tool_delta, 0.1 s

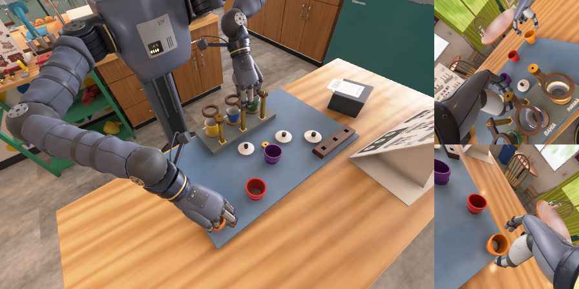R -60 496 175, 0 100 0, 93 0 -37, 71, tips 15 4 124, 24 90 126, 6 90 125, -10 41 66, -21 39 60. L 41 424 510, 0 100 1, -30 -1 96, 18, tips 16 -31 124, 24 -64 125, 7 -64 125, -10 -42 56, -22 -42 50. Base. Camera 589, -8 78 62, 99 10 0

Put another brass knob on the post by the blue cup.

R500500500500500500499t500500500i500500500m500500500r500500500l500500500 L500499499500500537485t500488497i499506498m500506497r500500500l501501501 B500500500
